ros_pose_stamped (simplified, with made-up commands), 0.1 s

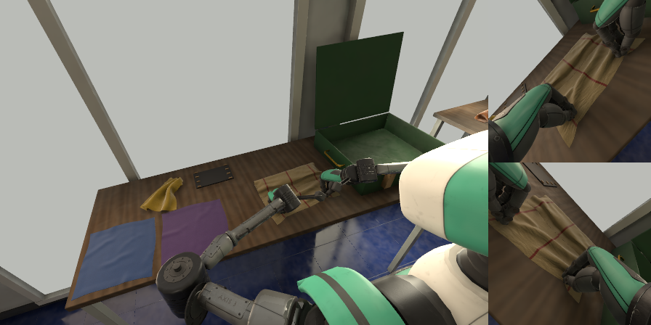R 513 -94 15, 4 1 -100, 97 26 4, 0, tips 15 43 125, 21 49 125, 6 47 125, -13 47 122, -28 49 109. L 495 90 15, 2 -1 -100, -96 26 -2, 0, tips 14 -48 124, 22 -51 126, 4 -46 125, -13 -47 122, -28 -49 109. Base. Camera 7 337 700, 75 -18 -63, -29 -95 -8
right_pose: {position: {x: 0.5133, y: -0.0945, z: 0.0152}, orientation: {x: 0.609, y: 0.793, z: 0.015, w: 0.012}}
right_gripper: {position: 0.0000}
right_thumb: {thumb_x: 0.0148, thumb_y: 0.0426, thumb_z: 0.1245}
right_index: {index_x: 0.0215, index_y: 0.0487, index_z: 0.1251}
right_middle: {middle_x: 0.0063, middle_y: 0.0467, middle_z: 0.1253}
right_ring: {ring_x: -0.0128, ring_y: 0.0470, ring_z: 0.1218}
right_little: {little_x: -0.0280, little_y: 0.0488, little_z: 0.1095}
left_pose: {position: {x: 0.4947, y: 0.0896, z: 0.0149}, orientation: {x: -0.607, y: 0.795, z: -0.010, w: 0.003}}
left_gripper: {position: 0.0000}
left_thumb: {thumb_x: 0.0135, thumb_y: -0.0482, thumb_z: 0.1239}
left_index: {index_x: 0.0216, index_y: -0.0510, index_z: 0.1258}
left_middle: {middle_x: 0.0037, middle_y: -0.0459, middle_z: 0.1249}
left_ring: {ring_x: -0.0128, ring_y: -0.0466, ring_z: 0.1215}
left_little: {little_x: -0.0279, little_y: -0.0492, little_z: 0.1094}
base: {forward: 0.0000, left: 0.0000, turn_left: 0.000}

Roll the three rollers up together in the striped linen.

right_pose: {position: {x: 0.5151, y: -0.0942, z: 0.0119}, orientation: {x: 0.609, y: 0.793, z: 0.015, w: 0.011}}
right_thumb: {thumb_x: 0.0183, thumb_y: 0.0712, thumb_z: 0.1106}
right_index: {index_x: 0.0193, index_y: 0.0318, index_z: 0.1172}
right_middle: {middle_x: 0.0052, middle_y: 0.0392, middle_z: 0.1214}
right_ring: {ring_x: -0.0128, ring_y: 0.0475, ring_z: 0.1217}
right_little: {little_x: -0.0277, little_y: 0.0495, little_z: 0.1095}
left_pose: {position: {x: 0.4969, y: 0.0890, z: 0.0136}, orientation: {x: -0.607, y: 0.795, z: -0.010, w: 0.003}}
left_thumb: {thumb_x: 0.0186, thumb_y: -0.0750, thumb_z: 0.1108}
left_index: {index_x: 0.0192, index_y: -0.0325, index_z: 0.1174}
left_middle: {middle_x: 0.0051, middle_y: -0.0393, middle_z: 0.1207}
left_ring: {ring_x: -0.0128, ring_y: -0.0466, ring_z: 0.1216}
left_little: {little_x: -0.0276, little_y: -0.0498, little_z: 0.1094}
base: {forward: -0.0001, left: -0.0001, turn_left: 0.000}
